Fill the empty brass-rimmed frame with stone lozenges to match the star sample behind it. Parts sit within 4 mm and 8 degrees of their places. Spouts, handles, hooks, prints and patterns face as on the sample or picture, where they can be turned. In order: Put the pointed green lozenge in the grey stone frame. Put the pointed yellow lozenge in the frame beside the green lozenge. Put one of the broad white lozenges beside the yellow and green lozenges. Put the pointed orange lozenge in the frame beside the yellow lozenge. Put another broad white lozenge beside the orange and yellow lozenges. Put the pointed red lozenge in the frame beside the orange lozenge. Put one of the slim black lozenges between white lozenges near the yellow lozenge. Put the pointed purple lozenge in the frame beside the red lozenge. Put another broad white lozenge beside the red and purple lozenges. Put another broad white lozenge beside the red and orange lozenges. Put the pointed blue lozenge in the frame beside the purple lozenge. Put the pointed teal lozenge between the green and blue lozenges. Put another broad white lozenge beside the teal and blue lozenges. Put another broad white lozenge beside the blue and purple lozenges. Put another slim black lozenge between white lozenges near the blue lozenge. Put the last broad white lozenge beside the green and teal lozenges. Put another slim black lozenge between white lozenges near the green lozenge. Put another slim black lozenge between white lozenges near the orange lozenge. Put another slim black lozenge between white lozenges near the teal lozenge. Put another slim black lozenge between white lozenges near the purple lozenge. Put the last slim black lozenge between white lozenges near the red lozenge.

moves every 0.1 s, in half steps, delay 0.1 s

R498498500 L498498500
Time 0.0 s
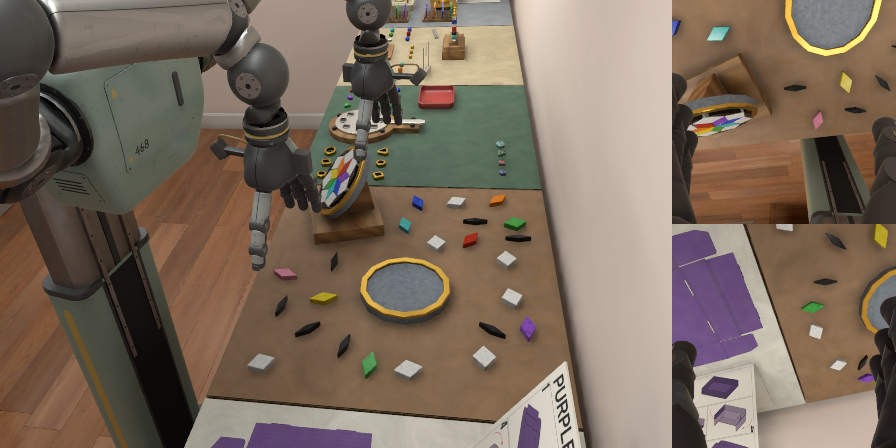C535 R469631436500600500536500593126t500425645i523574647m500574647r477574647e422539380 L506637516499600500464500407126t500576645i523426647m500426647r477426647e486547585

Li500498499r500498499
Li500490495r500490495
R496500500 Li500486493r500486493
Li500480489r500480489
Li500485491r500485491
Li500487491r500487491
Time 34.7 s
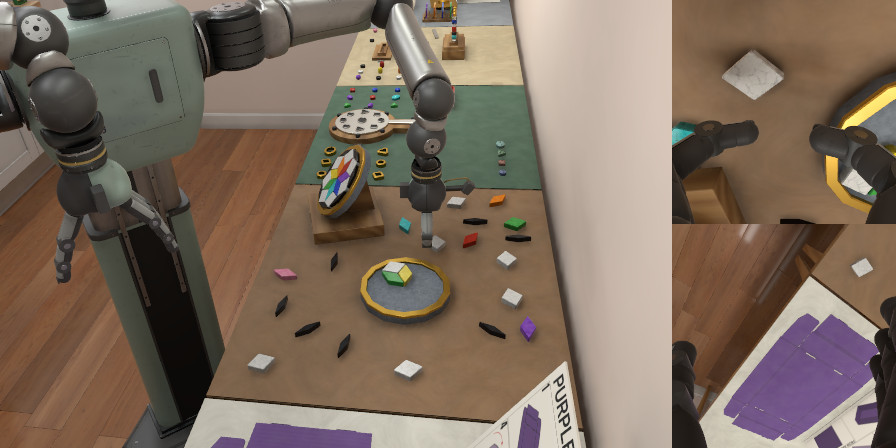C535 R411631427500600500586500551126t500425645i523574647m500574647r477574647e340539412 L533701523500600501493501400033t500526629i523402633m500476631r477399630e517597584

L574498576504478499500e480506526
L577498577503476497500i500498498
L577498577502476499500
L575498578503478500500
L576498575503478500500i500496496
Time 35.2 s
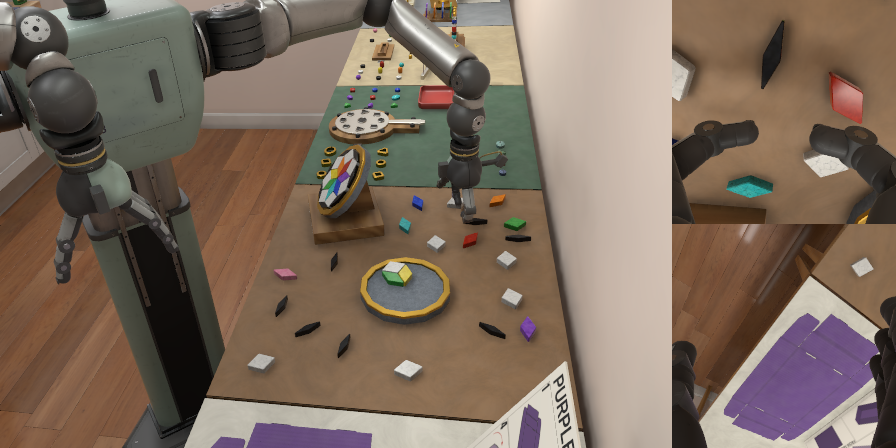C535 R411631426500600500586500551126t500425645i523574647m500574647r477574647e340539411 L554701544499600503515503401033t500526629i523405635m500476631r477399630e512598592

L576498575503478500500
L573502572502478499500
L567508567503478497500
L553518553504478499500
L533522535503478500500
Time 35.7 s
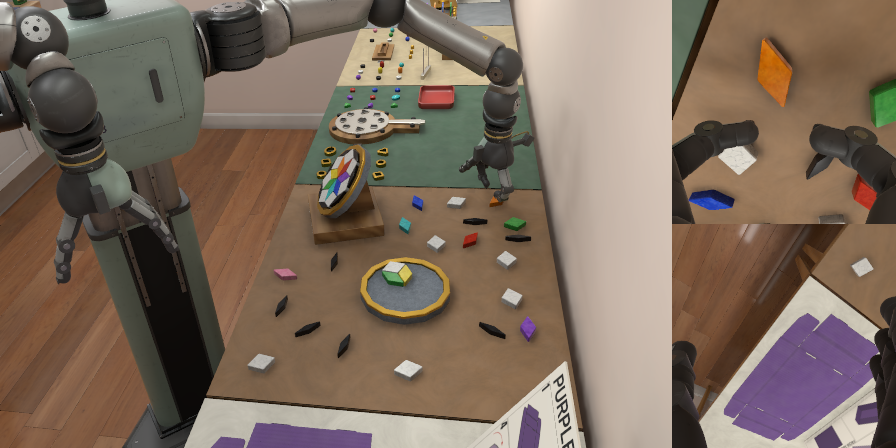C535 R411631426500600500586500551126t500425645i523574647m500574647r477574647e340539411 L574703564498600505535506407033t500526629i523405636m500476631r477399630e515597587

L517514517
L502502506502496499500
L496498501
hold
L496500501t500498500i500492494m500502500
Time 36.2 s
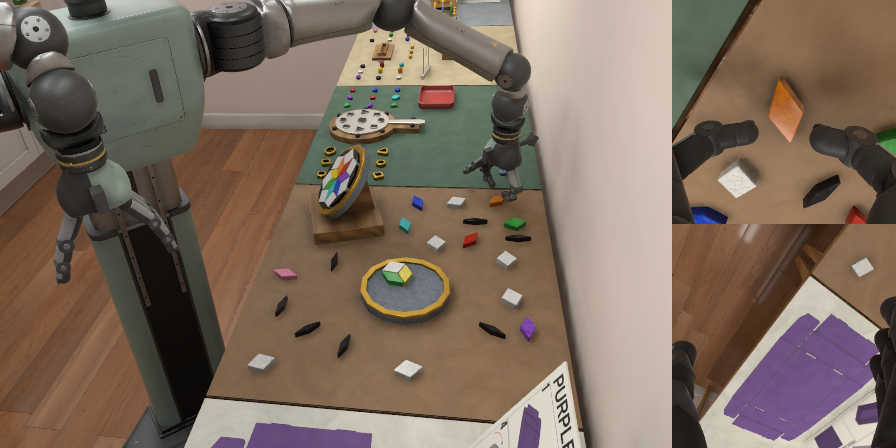C535 R411631426500600500586500551126t500425645i523574647m500574647r477574647e339539411 L578706567497600506543507410033t500526629i523405636m500476631r477399630e519597582

L496510501499504498500i500493494m500503499r500499499
L496522501499508498500t500497499i500497497m500505498r500502502
L494524502500508500500t500501500i500496496m500501500r500499499
L496518501t500499499i500497498m500503499r500499499
L497510500500502500500t500500501i500493494m500498501r500497497
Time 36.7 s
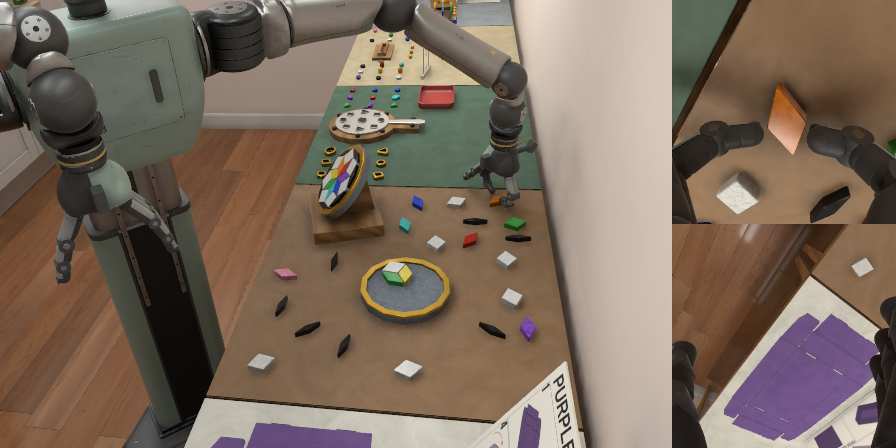C535 R411631426500600500586500551126t500425645i523574647m500574647r477574647e340539411 L577711567497600506538507408028t500525628i523403634m500479630r477400631e519598581

L497504500i500496496
Li500498498m500498501
Lr500496497
Lt500498500m500502500r500497498
Lt500494500m500505500
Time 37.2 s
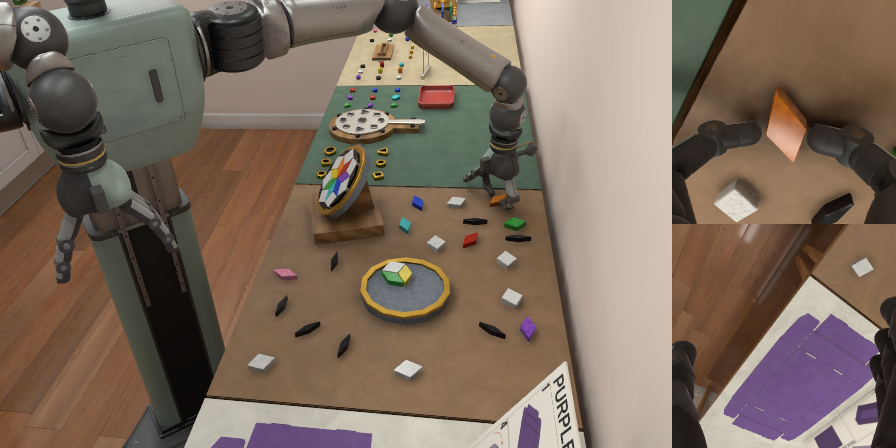C535 R411631426500600500586500551126t500425645i523574647m500574647r477574647e339539411 L577712567497600506538507408029t500524629i523398629m500478631r477398630e520598580

hold
Lm500505500
Lt500501499m500501499
Lt500500498i500504503m500504497r500501501
Li500506505r500504503
Lt500498499i500506505m500504499r500505504
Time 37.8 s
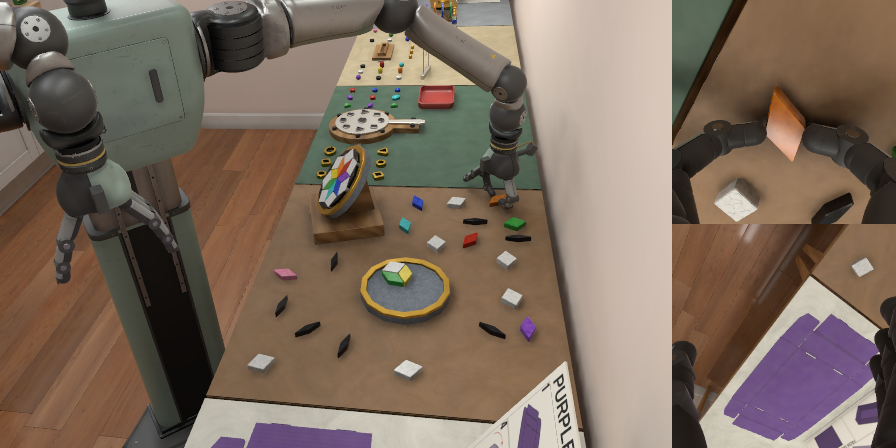C535 R411631426500600500586500551126t500425645i523574647m500574647r477574647e340539411 L577712567497600506538507408022t500521629i523398630m500481630r477399630e520598580

L497494500i500506505r500505504
L496476498500502500500i500506505r500506505
L493456495500504500500t500497499i500507505r500506504
L480440478499506498500i500504503m500503499r500503502
L465438459500506500500i500501501m500504499
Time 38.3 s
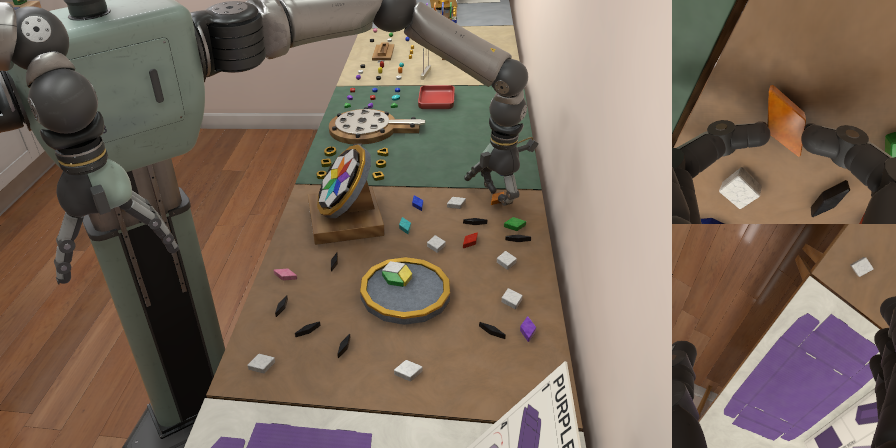C535 R411631426500600500586500551126t500425645i523574647m500574647r477574647e340539411 L577707566497600506536507407020t500521629i523408637m500483630r477407637e518597582

L450456438502506499500i500501500r500503502
L440478422500506500500t500497499i500500499
L435494416500508500500i500499499
L437498418500508500500i500503501
L435498416498508501500
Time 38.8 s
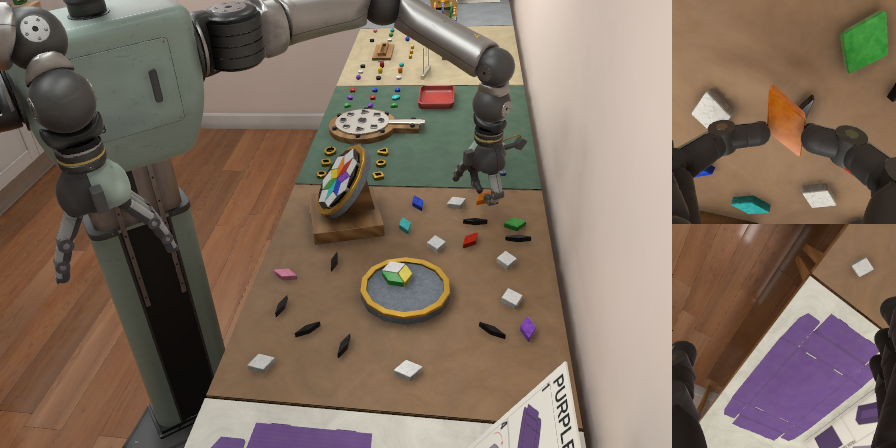C535 R411631426500600500586500551126t500425645i523574647m500574647r477574647e340539411 L564698549499600507531507405019t500520629i523410638m500483631r477411640e515596588

L434498417498508501500
L434498417500508500500
L437498418501506502500
L435498416498506501500
L437498418498508501500
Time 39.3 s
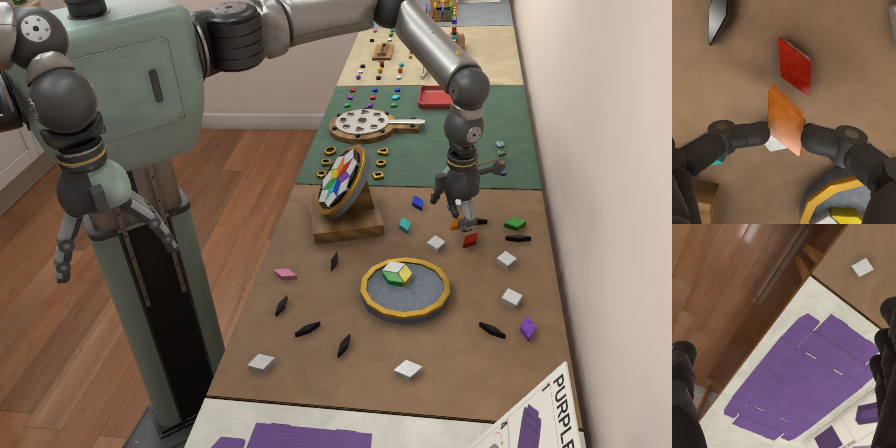C535 R411631427500600500586500551126t500425645i523574647m500574647r477574647e340539411 L547699526499600507524507403019t500520629i523414640m500483631r477411640e519596580

L437498418500508500500e530498438
L435498416500508500500e529496428
L439502421498508501500e526496428
L441506427498508501500
L454512442500508500500
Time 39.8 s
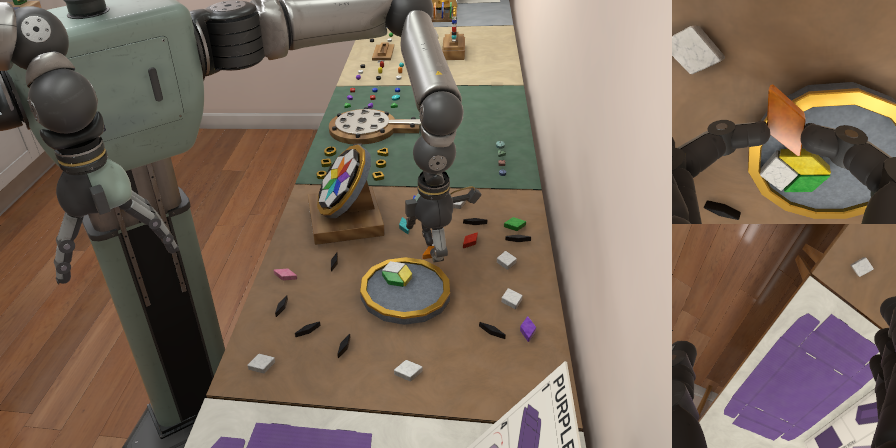C535 R411631426500600500586500551126t500425645i523574647m500574647r477574647e340539411 L531699504499600507516507402019t500520629i523414640m500483631r477411640e526596564

L467518462500506500500
L483512483
Lm500505497
hold
hold
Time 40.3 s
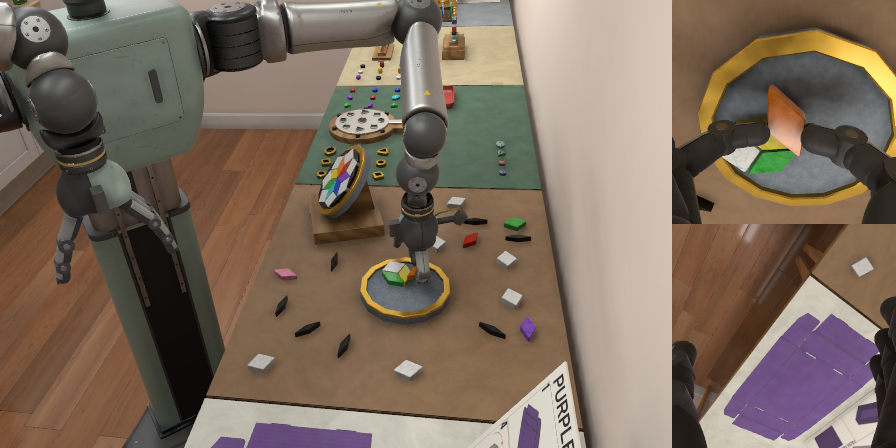C535 R411631426500600500586500551126t500425645i523574647m500574647r477574647e340539412 L524702494499600507512507401019t500520629i523414640m500483631r477411640e528597554

L497498500
L494500499
L494504499
L496506501
L497506503
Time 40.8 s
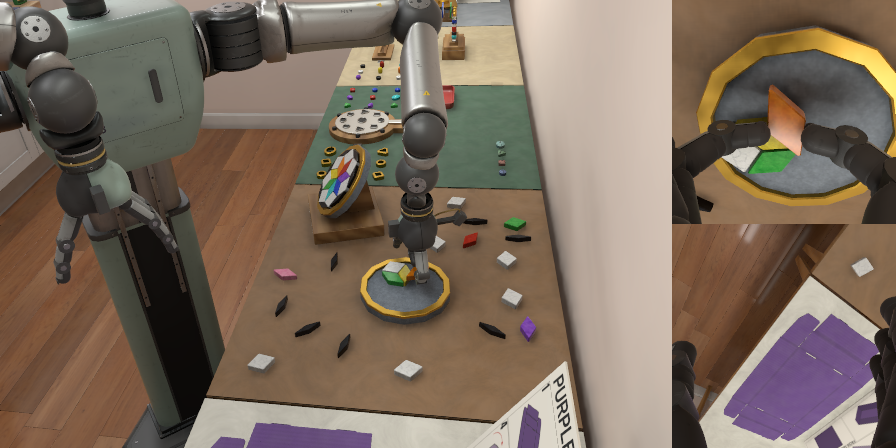C535 R411631426500600500586500551126t500425645i523574647m500574647r477574647e340539412 L523703494499600507512507401019t500521629i523414640m500483630r477411640e528597554

L496506501
L493504498
L493504498
L497504500
L498504501
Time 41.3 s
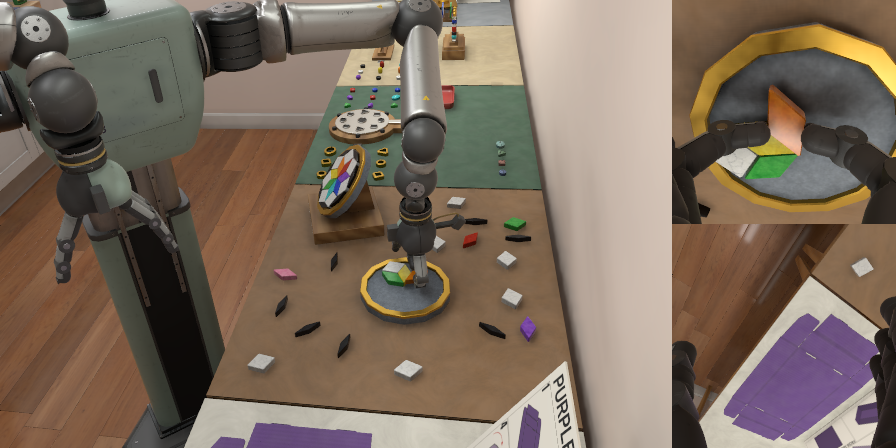C535 R411631426500600500586500551126t500425645i523574647m500574647r477574647e340539412 L523705494499600507512507401019t500521629i523414640m500483630r477411640e529598553

L497502500
L496500501
hold
hold
hold
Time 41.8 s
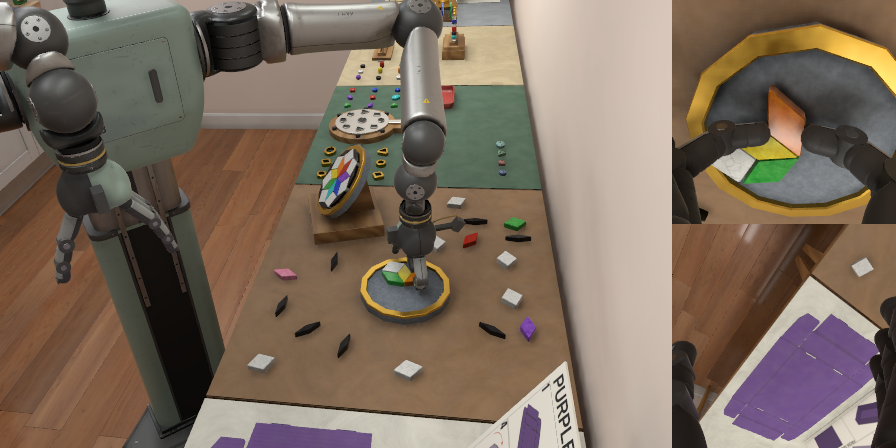C535 R411631426500600500586500551126t500425645i523574647m500574647r477574647e340539412 L523706494499600507512507401019t500521629i523414640m500483630r477411640e529598552

L498498501t500498500m500502499
Lt500501500m500501500
Lm500499500
hold
Lt500502500i500496498m500496500r500497498
L497498500i500491495r500492494
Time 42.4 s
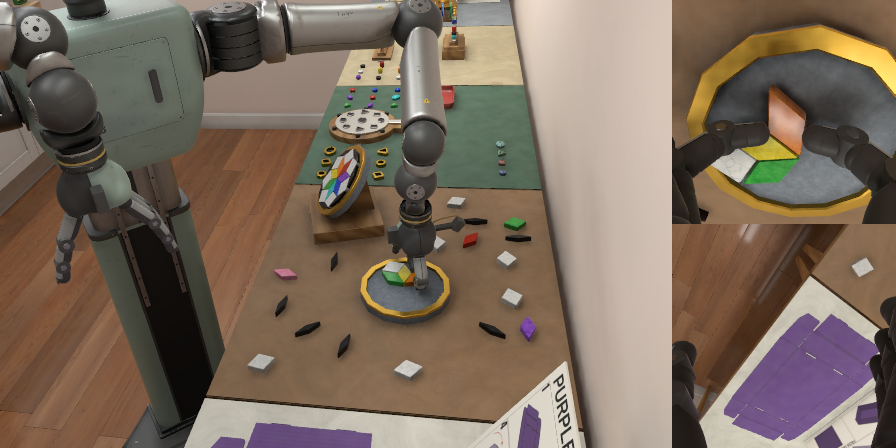C535 R411631426500600500586500551126t500425645i523574647m500574647r477574647e340539412 L523706494499600507512507401021t500521629i523413640m500483630r477411640e529598552

Lt500501500i500488492r500489492
Li500490492r500490492
L498492501i500493494
L498484501i500495496r500497497
L500480510500494500500t500503500m500497500r500496496
